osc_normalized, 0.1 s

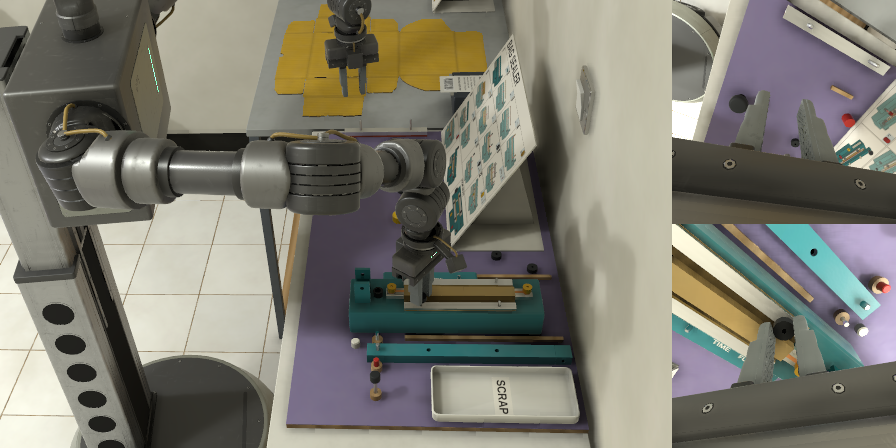R 584 -238 908, 0 0 -100, -69 -73 0, 20. L 511 340 985, 0 0 -100, 99 11 0, 28. Base. Camera 428 -1270 1973, 1 76 -65, 100 -6 -6

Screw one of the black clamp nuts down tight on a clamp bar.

[0.002, -0.002, -0.025, 0.000, 0.000, 0.000, 1.00, 0.000, 0.000, 0.000, 0.000, 0.000, 0.000, 0.48, 0.000, 0.000, 0.000]
